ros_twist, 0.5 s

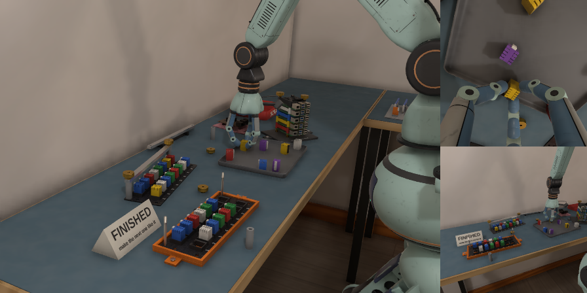R 445 -64 32, 1 0 -100, -3 100 0, 21, tips 0 -19 146, 16 9 147, -16 9 147. Base. Camera -42 1105 465, 41 -85 -34, -89 -45 5

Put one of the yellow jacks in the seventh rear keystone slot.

twist: {linear: {x: 0.000, y: 0.000, z: 0.000}, angular: {x: 0.00, y: 0.00, z: 0.00}}
gripper: {position: 0.003}
thumb: {thumb_x: 0.000, thumb_y: 0.012, thumb_z: -0.005}
index: {index_x: -0.017, index_y: -0.012, index_z: -0.010}
middle: {middle_x: 0.017, middle_y: -0.009, middle_z: -0.008}
cmd_vel: {linear: {x: 0.000, y: 0.000}, angular: {z: 0.000}}
